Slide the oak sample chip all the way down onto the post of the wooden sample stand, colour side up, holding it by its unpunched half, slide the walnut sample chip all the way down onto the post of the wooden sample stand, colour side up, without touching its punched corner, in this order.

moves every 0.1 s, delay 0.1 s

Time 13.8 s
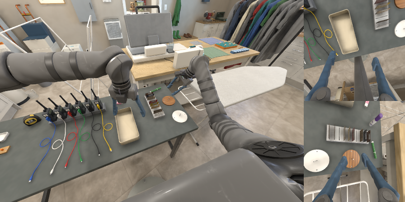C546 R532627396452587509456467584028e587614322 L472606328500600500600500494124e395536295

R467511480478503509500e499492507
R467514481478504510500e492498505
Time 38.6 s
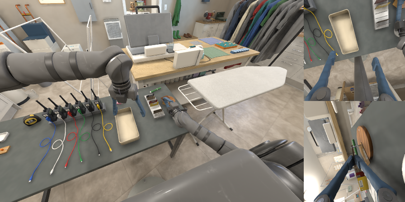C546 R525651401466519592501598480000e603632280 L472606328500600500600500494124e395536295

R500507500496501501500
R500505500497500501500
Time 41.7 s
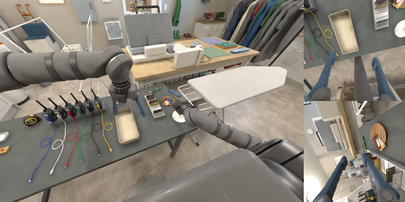C546 R530626386466523591499597476051e622615281 L472606328500600500600500494124e395536295

done
